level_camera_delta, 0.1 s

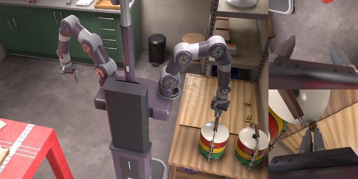R 450 1185 1066, 1 100 0, -84 1 54, 10. L -506 1129 1395, 0 100 0, -96 0 28, 94. Base. Camera 1396, -3 67 75, 100 5 0

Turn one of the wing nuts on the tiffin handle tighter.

R500504500500457500500 L500500500 B500500500
